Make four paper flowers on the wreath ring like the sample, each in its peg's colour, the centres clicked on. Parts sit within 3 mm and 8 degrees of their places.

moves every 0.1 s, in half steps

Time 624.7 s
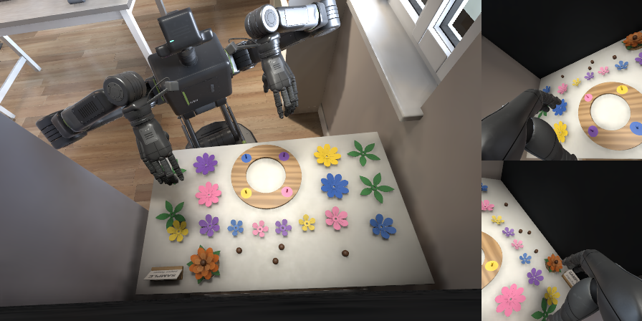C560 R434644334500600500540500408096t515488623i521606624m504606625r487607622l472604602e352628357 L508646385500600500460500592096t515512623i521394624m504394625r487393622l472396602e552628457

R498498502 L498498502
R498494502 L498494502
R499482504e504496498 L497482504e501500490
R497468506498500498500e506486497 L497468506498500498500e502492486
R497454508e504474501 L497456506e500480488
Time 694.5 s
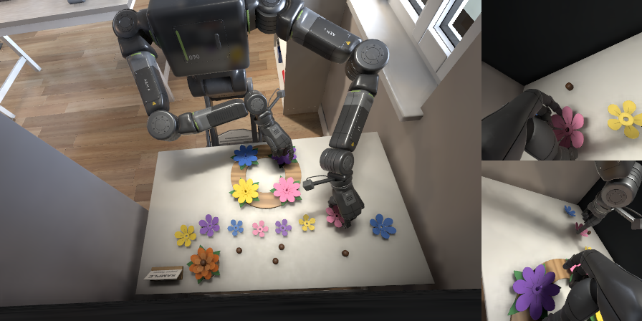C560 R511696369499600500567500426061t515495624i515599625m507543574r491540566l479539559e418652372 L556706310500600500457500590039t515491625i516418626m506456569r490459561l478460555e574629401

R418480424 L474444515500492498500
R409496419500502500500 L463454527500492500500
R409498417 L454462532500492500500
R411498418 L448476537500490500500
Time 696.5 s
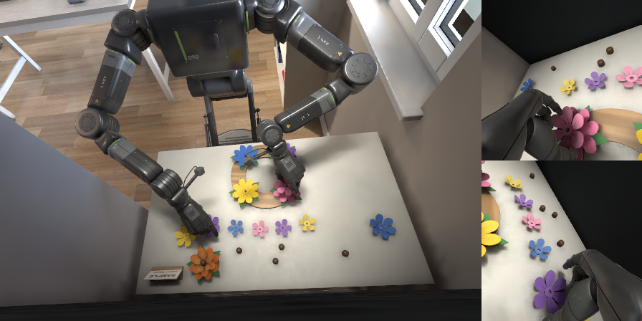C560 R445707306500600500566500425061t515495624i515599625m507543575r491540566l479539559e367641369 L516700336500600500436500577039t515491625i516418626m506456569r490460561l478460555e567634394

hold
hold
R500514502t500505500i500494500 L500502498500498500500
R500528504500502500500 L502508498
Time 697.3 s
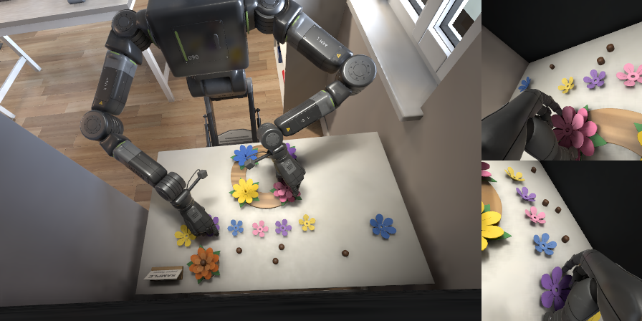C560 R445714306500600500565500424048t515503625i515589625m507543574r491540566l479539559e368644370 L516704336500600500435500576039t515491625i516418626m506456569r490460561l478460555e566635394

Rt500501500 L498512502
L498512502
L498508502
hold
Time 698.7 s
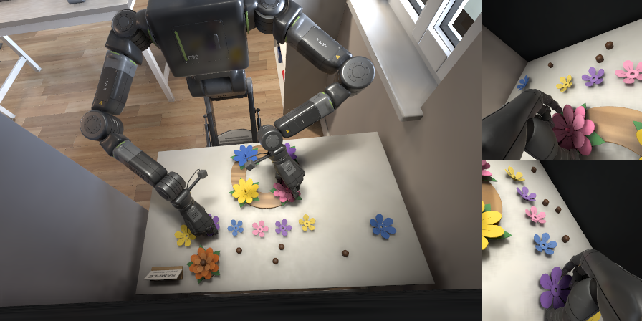C560 R445714306500600500565500424039t515509625i515582625m507543573r490540565l479539559e368645370 L516706336500600500435500576046t515495625i515412626m506456574r491460565l478461559e566637394

R500458500t500505500i500496500m500500497l500500497 L500468502
R507430509i500496500m500500497r500500497 L513454494
R521414524m500500497l500501498 L536454483500502500500
R542420543r500501498 L561466474e531466524
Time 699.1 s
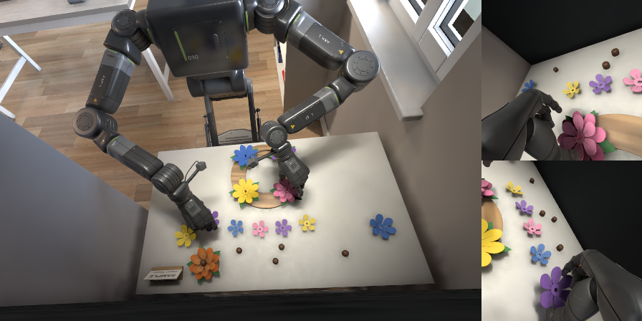C560 R448701309500600499565499424038t515509625i515582625m507544570r490540562l478540556e366640369 L521699334500600500436500577046t515495625i515411626m506456574r491460566l478461559e568633396

R562442561m500500498 L579482468500504500500e532468528
R576468573 L586494463500504500500
R583486580 L588498463500504500500
R583494580 L586496463500504500500
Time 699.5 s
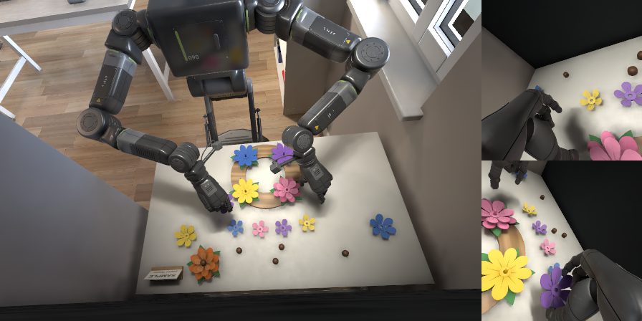C560 R462695322500600499565500424038t515510625i515582625m507544568r490541561l478540556e370639367 L537698327500600500438499578046t515495625i515411626m506456574r491460566l478461559e574628401

R583498582e558528495 L586496463500504500500
R581498583502502500500 L586496461498504500500
R581500583 L586496461498504500500
R581498581 L586496463500504500500
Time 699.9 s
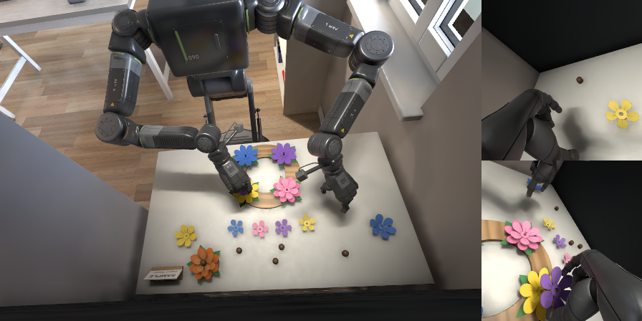C560 R478695338500600500564500423038t515510625i515582625m507544568r490541561l478540556e382644366 L554698319499600501440499580046t515495625i515411626m506456574r491460566l478461559e577626405

R581498581 L586498463500504498500e504490503
R581498581 L586498463498504498500e502490500
R581498581 L584498463498504498500
R583498580 L584500463500504500500
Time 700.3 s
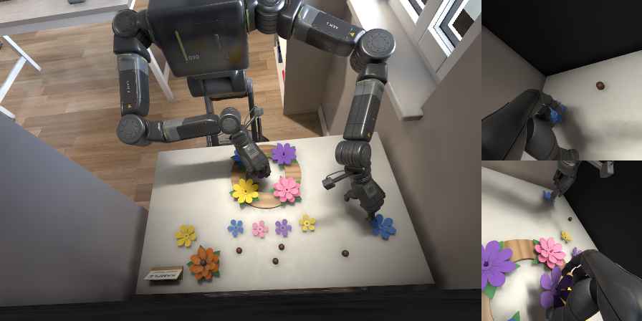C560 R494695353500600500564500423038t515510625i515582625m507543568r490541561l478540556e397648366 L571698312500600500442500582046t515495625i515411626m506456574r491460566l478461559e577625405

R583498582 L584506461500504500500
R581500583e596516524 L582514463500504500500
R579502581e595518530 L578524466498504498500
R569512572e585518534 L565532472
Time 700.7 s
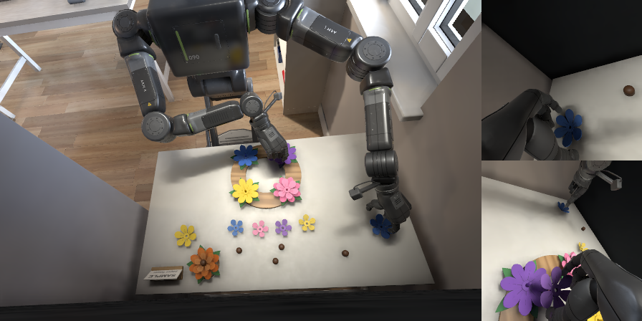C560 R510696369500600500564501423038t515510625i515582625m507543568r490541561l478540556e414651370 L588702304499600501445499583046t515495625i515411626m506456574r491460566l478461559e574627400

R553524554 L544540482500502498500
R533526534 L521534491
R512514517500502500500
hold
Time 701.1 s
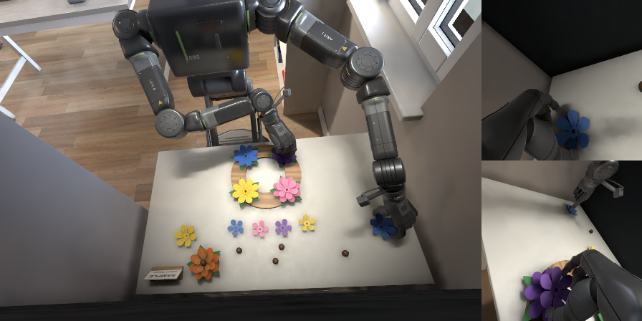C560 R516700374499600500564501423038t515510625i515582625m507543568r490541561l478540556e423653374 L592707302500600501445499584046t515495625i515411626m506456574r491460566l478461559e570631396

L496496502
R498498502
L498500502t500502500i500498500
R498504500498498498500 L498512502498502500500
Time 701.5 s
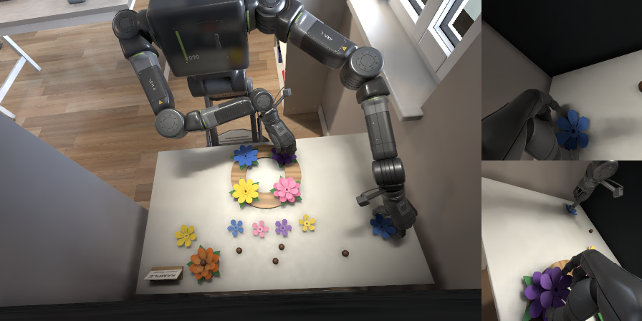C560 R516700375499600500564501423038t515510625i515582625m507543568r490541561l478540555e423653375 L592708302500600501445499584047t515496625i515410626m506456574r491460566l478461559e570631396

R498510500 L498524502
R496514500 L499528504498500500500
R498514500 L498524502
R498514500 L498514502
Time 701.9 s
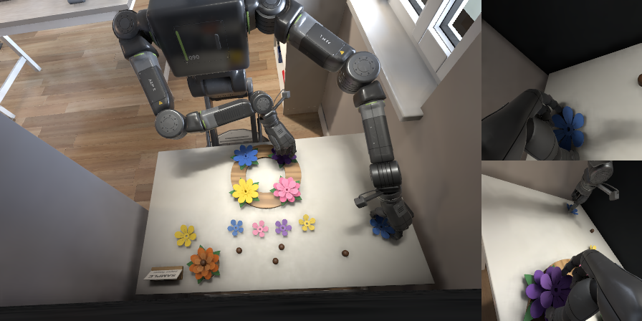C560 R516703374500600500564500423038t515510625i515582625m507543568r490541561l478540556e422654375 L592713302500600500445500584049t515497625i515410626m506456574r491460566l478461559e568634395

R498514502
R498512502
R496512502
hold
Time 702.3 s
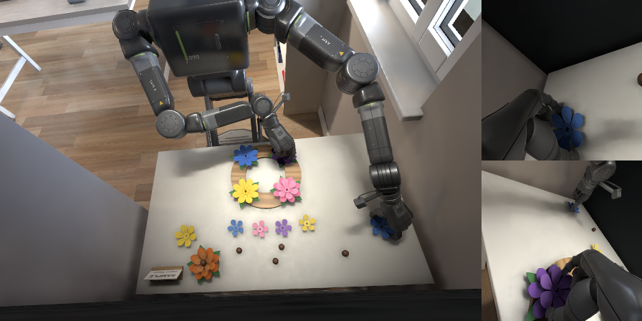C560 R516706374500600500564500423038t515510625i515582625m507543568r490541561l478540556e422655375 L592714302500600500446500584049t515497625i515410626m506456574r491460566l478461559e567635395

R498502502
hold
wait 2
Rt500503500i500497500 Lt500496500i500503500
Rt500500499i500501500m500500503r500500502l501500501 Lt500490500i500509500
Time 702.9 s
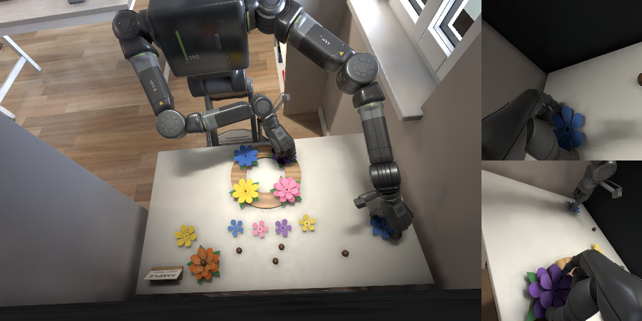C560 R516706374500600500564500423038t515510625i515582625m507543568r490541561l478540555e422655376 L592714302500600500446500584048t515496625i515410626m506456574r491460566l478461559e567635395

Rt500497500i500505500m500500505l500500502 Lt500490500i500510500
Rt500496500i500506500m500500506 Lt500500499i500499500
Rt500496500i500505500r500500502l500500502 Lt500499500i500501500m500500498r499499499l501500499
Rt500498500r500500502 Lm500500497r500500498l501500497
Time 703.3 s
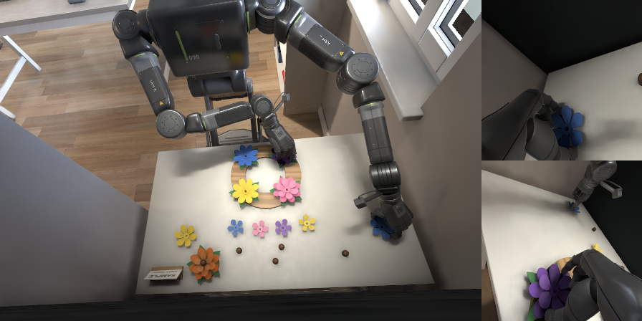C560 R516706374500600500564500423044t515506624i515588625m507543574r490541563l478540557e422655376 L592714302500600500445500584041t515491624i515414626m506456574r490460565l478461559e568635395

R498486500r500500502 L496480502500502500500t500496500i500504499m500500497r500500497
R498466500r500500502 L496454502500504500500m500500497r500500497
R487448494500504500500l500499501e495486489 L483430510500514500500t500496500i500503500m500500497l500499498
R467442478500510500500 L463422525500528500500t500495500i500504500r500499498e546452549
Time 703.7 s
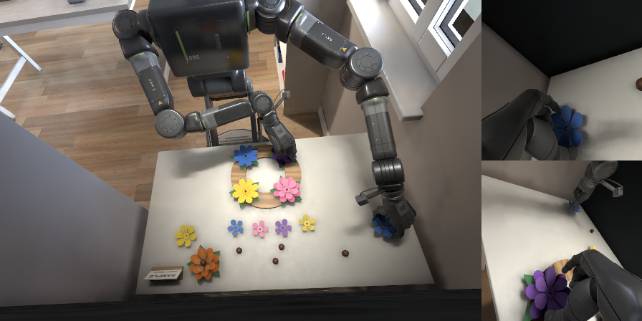C560 R516701374500600500564500423046t515505624i515589625m507543575r490541566l478540559e422653374 L591707303500600500449500586038t515489624i515416625m506456570r490460562l479461556e571631398

R447454460500516500500 L440434540500538500500i501505500
R431474446500518500500l501500501 L424450550500542500500
R422490437500520500500 L412470555500542500500
R419498434500520500500l501500500e433486476 L408480558500542500500
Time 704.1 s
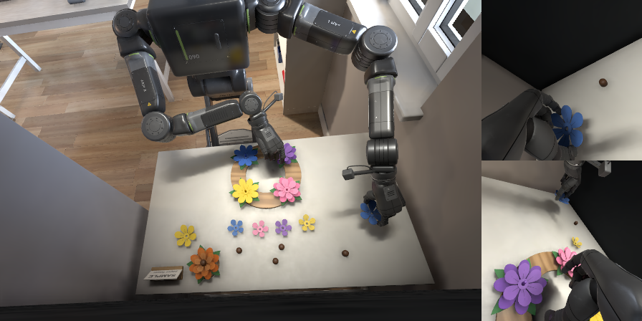C560 R504695364500600500554500416046t515505624i515589625m507543575r490541566l479539560e412651370 L578697311500600500472501596037t515489625i515417625m506456568r490459561l479460555e580624409

R421498435500520500500e434476474 L408490558500542500500
R422498437500518500500 L408494558500544502500
R422498437500518500500 L409498560502544502500
R420498438500520500500 L409498560502544502500
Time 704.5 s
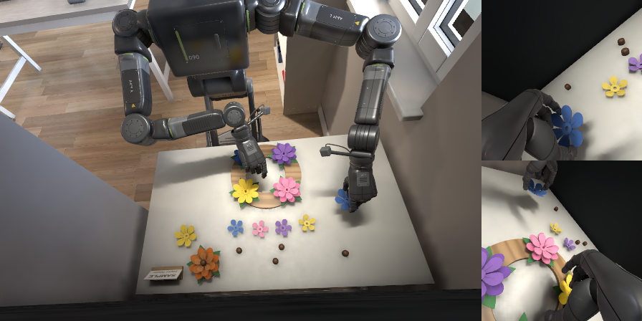C560 R489695351500600500543500410046t515505624i515589625m507543575r490541566l479539559e398647366 L561696322500600499501501600037t515489625i515417625m506456568r490459561l479460555e583622418

R420498438500520500500 L408498558500542500500
R419498436500518500500 L408498558500542500500e506490515
R421498435500518500500 L408498558500542500500
R421498435500520502500 L410498558500542502500
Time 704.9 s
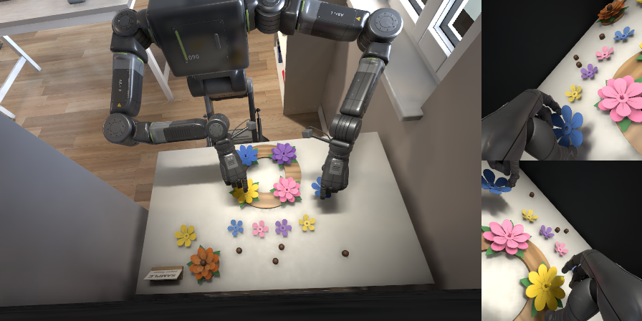C560 R474695339500600500532500405046t515505624i515589625m507543575r490541566l479539559e386645365 L544696333501600499529500596037t515489625i515417625m506456568r490459561l479460555e585621421

R422498437500520502500 L411498560502542502500
R419498436500520500500e448494506 L411498560502544500500
R419498436500518500500e451496510 L408498558500544500500
R420498438500518500500 L408498558500542500500
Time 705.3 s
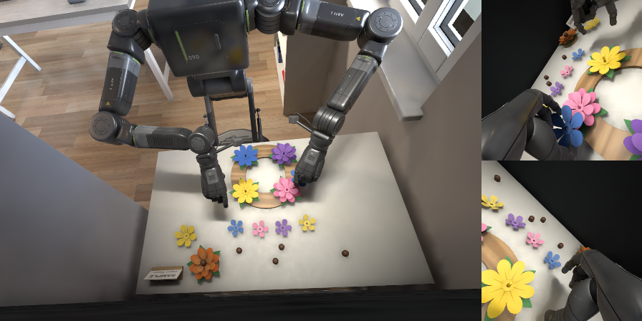C560 R459695326500600500519500402046t515505624i515589625m507543575r490541566l479539559e376644367 L527696344501600500555500584037t515489625i515417625m506456568r490459561l479460555e585621422

R422496437498518500500 L408498558500542500500
R422498437498520500500 L410498558502542500500
R419498436500520500500 L408498558502542502500t502496500i500503500
R419498436500520500500 L410498558500542502500
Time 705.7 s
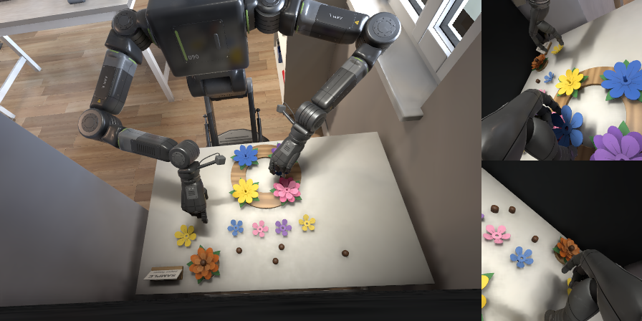C560 R444695314500600500506500400046t515505624i515589625m507543575r490541566l479539559e368641368 L510696355501600500576500565037t515489625i515417625m506456568r490459561l479460555e584623418

R422498437500518500500 L410498558500542500500e483508460
R420498438500518500500 L409498560500544500500
R428512442500518500500 L408498558500542500500
R440536453498518500500 L410502558500542500500t499495499
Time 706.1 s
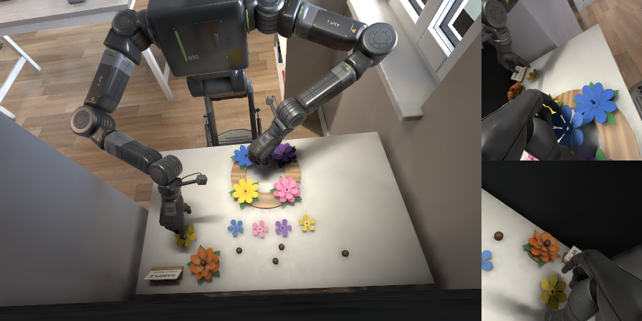C560 R429696301500600501494501400046t515505624i515589625m507543575r490541566l479539559e364639369 L492696366500600500591500541037t516489625i515417625m506456568r490459561l479460555e580625410

R460556471498514500500 L418510553500540500500
R480560488 L433520545500536500500
R496544499 L454522532502526500500
R500522502 L478512517
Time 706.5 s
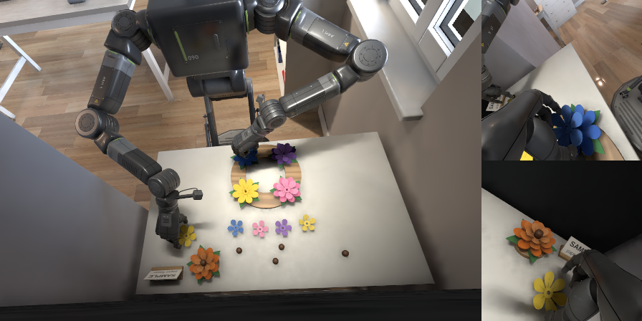C560 R424707297500600500488500401046t515505624i515589625m507543575r490541566l479539559e365643370 L479699374501600500598499518037t515488624i515417625m506456568r490459561l479460555e573630401

R500504502
hold
hold
hold
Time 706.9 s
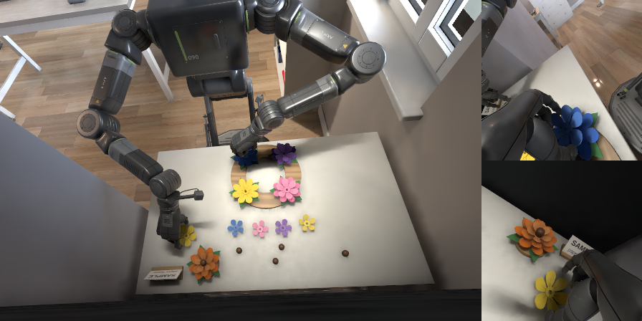C560 R424708297500600500488500401046t515505624i515589625m507543575r490541566l479539559e366644370 L478700375501600500599499517037t515488624i515417625m506456568r490459561l479460555e573630400

hold
L500500500
hold
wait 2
R498512500t500498500i500502500 L500506502498500500500
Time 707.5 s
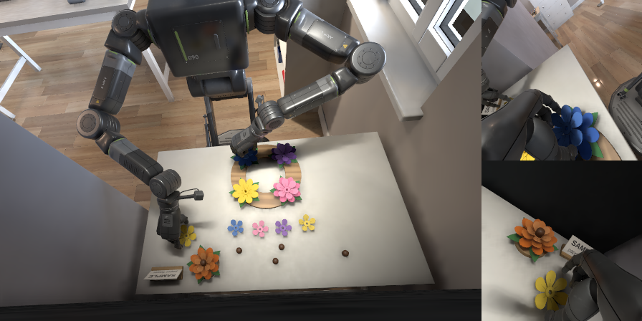C560 R424708297500600500488500401046t515505624i515589625m507543575r490541566l479539559e366644370 L478700374501600500599499517037t515488624i515417625m506456568r490459561l479460555e573630400

R498526500 L502514502498500502500
R498532502i500501500 L502518502
R500524502 L502516502
R500512502 L498518502
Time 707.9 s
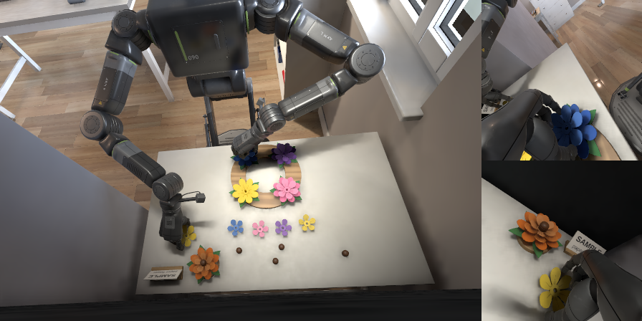C560 R424713297500600500488500401048t515503624i515590625m507543575r490541566l479539559e367646371 L479704374500600500599500517037t515488624i515417625m506456568r490459561l479460555e573632401

L498520502
L498514502
hold
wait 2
Rt500505500i500494500 Lt500498500i500502500
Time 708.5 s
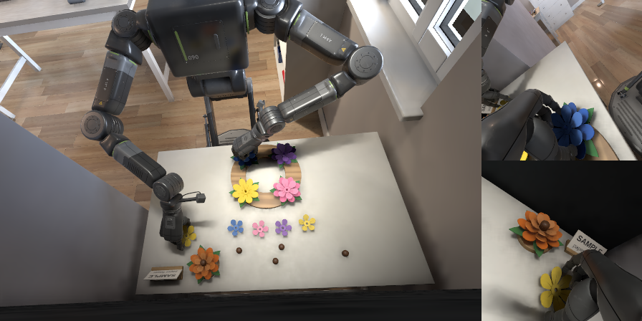C560 R424714297500600500488500401048t515503624i515590625m507543575r490541566l479539559e367646371 L479706375500600500599500517037t515488624i515417625m506456568r490459561l479460555e572633401

Rt500511500i500489500 Lt499500500i500501500
Rt500504500i500496500m500500499r500500499 Lt500501500i500499500
Ri500499500m499500500r500499500 Lt500502500i500498500
Rt500501500i500497500m500500499 Lt500502500i500497500
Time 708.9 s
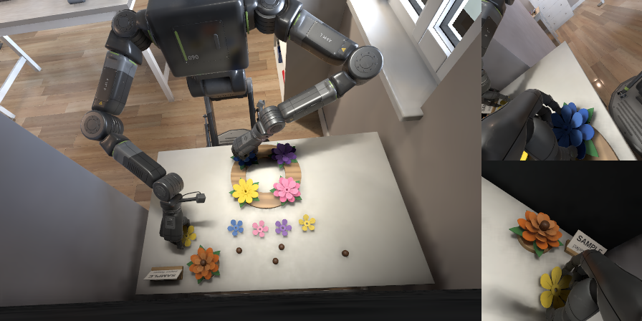C560 R424714297500600500488500401040t515509624i515584625m506543574r490540566l479539559e367646371 L479706375500600500599500517039t515490624i515415625m506456568r490459561l479460555e572633401

Rt500504500i500495500m500500497r500500498l500500498 Lt500503500i500497500
Rt500504500r500500497 Lt500504500i500496500m500500501r500500501
Rt501505500i501496500m500500497l500500497 Li500498500m500500503r500500502l500500502
Ri501496500m500500497r500500497 Lm500500504
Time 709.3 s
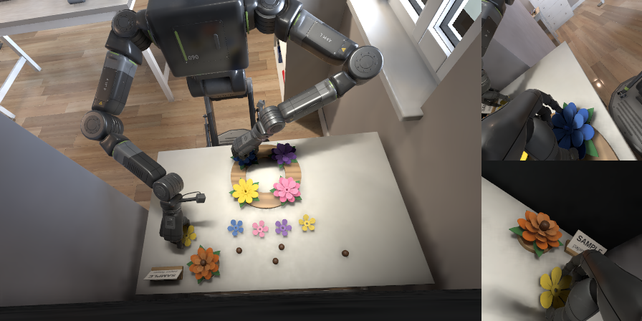C560 R424714297500600500488500401038t515509624i515582625m506544571r490540563l479539557e367646371 L479706375500600500599500517045t515493624i515411625m506456569r491459562l479460555e572633401

Rt500504500r500501498l500501498 Lm500500504r500500502
R500486500i500495500r500501498 L500484500500498500500m500500503r500500502l500500502
R500464500 L502458500500496500500
R500438500 L516446480500488500500m500500501r499500502
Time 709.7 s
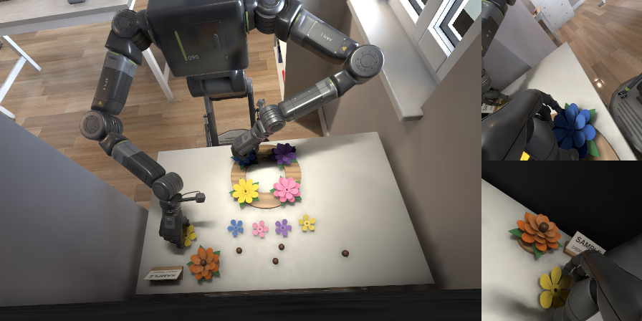C560 R424711297500600500488500401038t515510624i515582626m506544569r490541561l478540555e366645371 L479703374500600500598500518045t515494624i515411625m506457574r491459564l478460558e573632401

R498416502500498500500 L538456451500474500500l500501501e520464516
R511416511500492500500 L559476426500464498500
R534428526500482500500 L570490415500458498500r500500501
R558456543502472500500 L569496411500458500500
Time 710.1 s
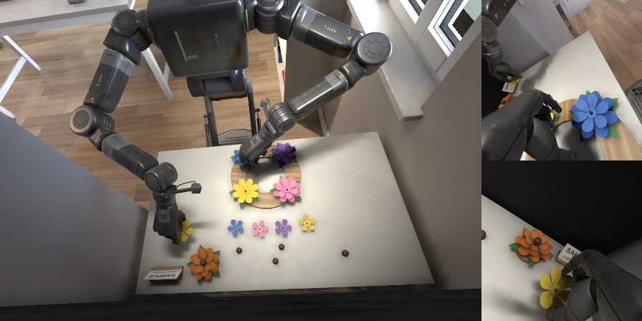C560 R427697299500600500493500400038t515510624i515582626m506544569r490541561l478540555e363639369 L489697362500600500593500538045t515494624i515411625m506457574r490460566l478461559e577627405

R571476554500468500500 L571498410500458500500
R578492559500468500500e516510496 L570498413500458500500
R580498560500468500500 L572498412500458500500
R580500560502468500500 L570498413498458498500
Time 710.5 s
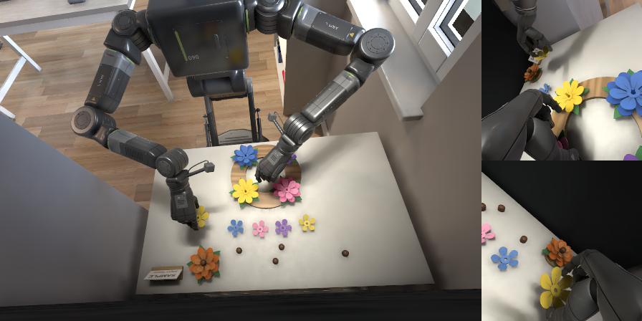C560 R441694309500600500514500401038t515510624i515582626m506544569r490541561l478540555e366639368 L503698345500600501578500562045t515494624i515411625m506457574r490460566l478461559e578626407

R578498559500468500500 L570498413498460498500
R578498559500468500500 L568498413500460498500e492496485
R578498559500468500500 L570498413500460500500e490496481
R580498560502466498500 L569496411498458498500e485498474
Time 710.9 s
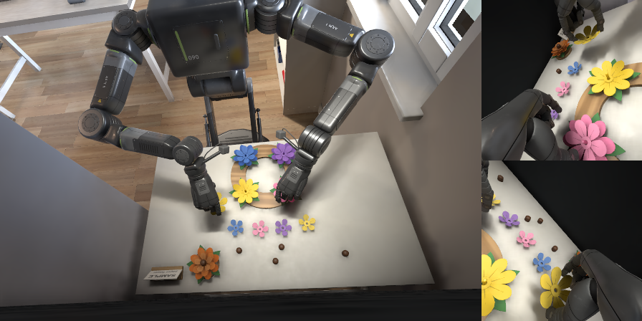C560 R457694321499600500535500406038t515510624i515582626m506544569r490541561l478540555e372640366 L516698327500600501559499581045t515494624i515411625m506457574r490460566l478461559e577625405

R578498559502468498500 L568498413498458498500
R576502559500468500500 L568502413500458498500
R576510557500468500500 L564514417500458500500
R565520548500470500500 L550532435500466498500
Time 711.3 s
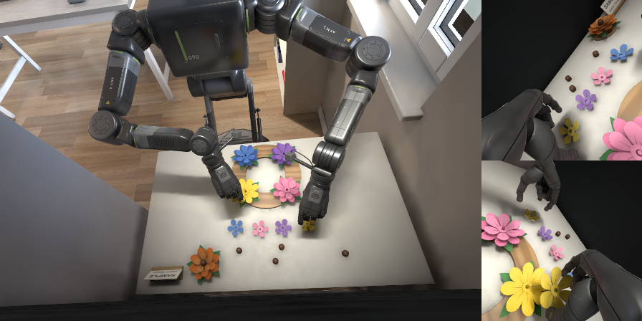C560 R472695332499600500555500416038t515510624i515582626m506544569r490541561l478540555e380641365 L530699310500600501534499594045t515494624i515411625m506457574r490460566l478461559e573627399

R543532535500476498500 L526552466498478498500
R523530521500484498500 L507550489498490498500
hold
hold
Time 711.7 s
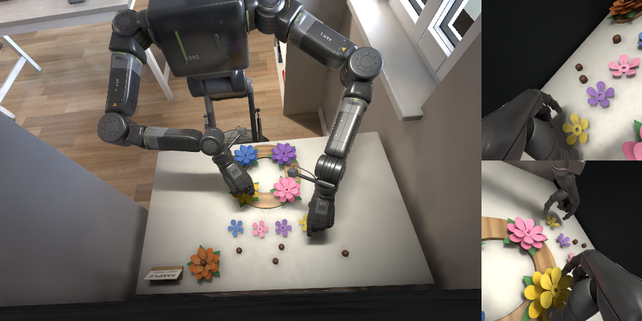C560 R478700336500600500564500423038t515510624i515582626m506544569r490541561l478540555e384644365 L534708306500600501524499597045t515494624i515411625m506457574r490460566l478461559e569631396

R498498502 L498498502
hold
L498502502t500496500i500503500
R498502500 L498512502t500494500i500505500
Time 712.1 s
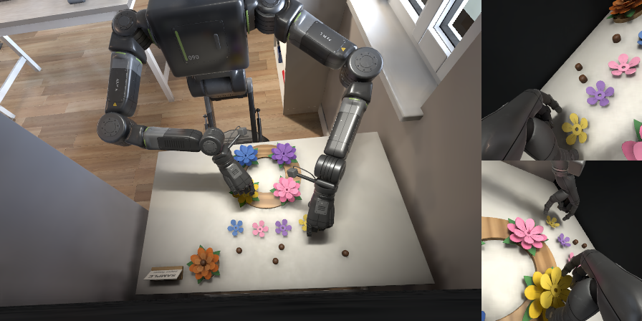C560 R478700336500600500564500423038t515510624i515582626m506544569r490541561l478540555e384644365 L534708306500600500524500597045t515494624i515412625m506457574r490460566l478461559e569631396

R498508500 L498526502i500506500
R498512500 L498530502t500495500i500505500
R498514500 L498526502t500500501i500501500
R498514500 L498514502498498500500t500496500i500504500m500500499r500500499l501500499
